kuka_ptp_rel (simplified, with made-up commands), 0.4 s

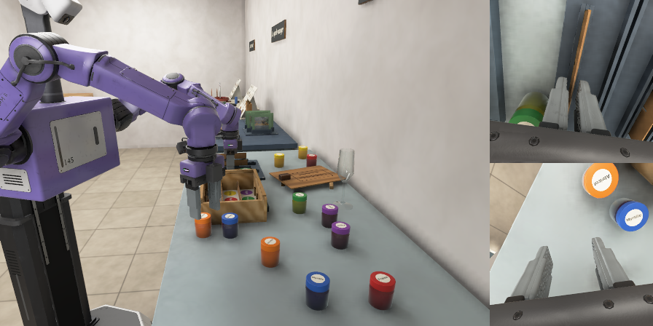R joints 139 -3 14 77 12 -73 61, 581 -140 109, 0 0 -100, 40 92 0, 51. L joints 137 62 33 106 -49 -86 77, 479 355 37, -1 0 -100, -36 93 0, 14. Torso joints 693. Base. Camera 857 -769 434, -26 92 -30, 96 27 -1

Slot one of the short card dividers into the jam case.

R: PTP_REL {A1 -0.04, A2 0.00, A3 0.00, A4 -0.05, A5 0.01, A6 -0.03, A7 0.01}
L: PTP_REL {A1 -0.21, A2 -0.21, A3 0.03, A4 -0.23, A5 0.11, A6 0.12, A7 -0.17}
L: GRIP(0.0)
